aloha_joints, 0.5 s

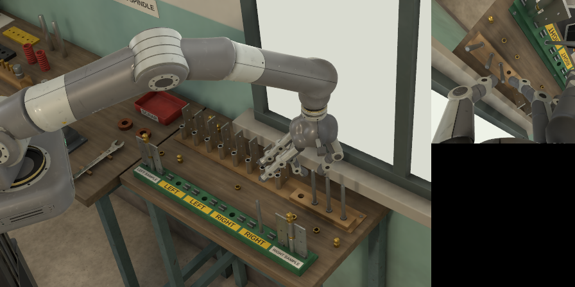R joints 21 64 30 70 -50 68 -171, 723 -39 144, -7 2 -100, -97 24 7, 21, tips 0 -23 176, 30 124 157, 0 21 178, -30 122 159. Torso joints 945. Camera 301 -1243 1365, 12 75 -65, 95 -28 -14
[0.359, 1.115, 0.527, 1.218, -0.876, 1.193, -2.991, 0.14, 0.000, -0.023, 0.176, 0.030, 0.124, 0.157, 0.000, 0.021, 0.178, -0.030, 0.122, 0.159, 0.945]

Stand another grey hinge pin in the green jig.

[0.361, 1.135, 0.527, 1.210, -0.873, 1.179, -2.992, 0.01, 0.000, -0.013, 0.176, 0.030, 0.124, 0.158, 0.000, 0.011, 0.178, -0.030, 0.125, 0.157, 0.945]
